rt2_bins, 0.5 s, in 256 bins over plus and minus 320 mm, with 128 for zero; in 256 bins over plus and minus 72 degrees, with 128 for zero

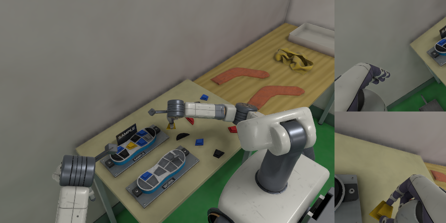R 617 -179 65, 0 -1 -100, 76 -65 1, 11, tips 16 28 124, 16 65 126, 6 44 67, -9 40 59, -21 40 54. L 451 350 312, 0 0 -100, -100 0 0, 96, tips 15 12 123, 21 -106 124, 4 -106 125, -13 -107 122, -28 -104 102. Camera -57 443 1010, 55 -48 -68, -69 -73 -4

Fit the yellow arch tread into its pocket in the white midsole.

0 112 152 130 128 128 196 255 128 128 128 128 128 128 128 128 127 128 128 127 128 128 128 128 128 128 128 128 128 0 128 128 128 128 128 128 128 128 128 128 128 128 128 128 128
